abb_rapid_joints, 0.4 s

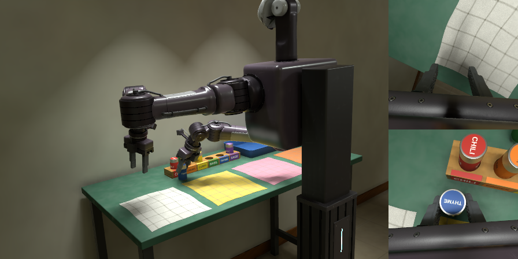R joints 32 -6 -52 78 -22 -77 58, 536 150 876, 47 15 -87, 31 -95 0, 39. L joints 83 85 -82 112 -82 -5 47, 429 404 973, 17 0 -99, -93 -33 -16, 52. Torso joints 752. Base. Camera -772 928 1412, 81 -53 -23, -56 -83 -6
T_ROB_R: MoveAbsJ [32.4,-5.9,-51.8,78.3,-21.5,-77.3,57.7], vmax, fine, tool0;
T_ROB_R: g_MoveTo 39.1;
T_ROB_L: MoveAbsJ [82.5,84.7,-81.5,112.5,-82.3,-5.1,46.7], vmax, fine, tool0;
T_ROB_L: g_MoveTo 51.9;
Set_torso [751.9];
Set_base [0.0,0.0,0.0];

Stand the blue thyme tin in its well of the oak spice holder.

T_ROB_R: MoveAbsJ [32.1,-6.1,-50.3,79.9,-22.3,-79.2,57.1], vmax, fine, tool0;
T_ROB_R: g_MoveTo 33.2;
Set_base [-0.1,0.0,0.0];
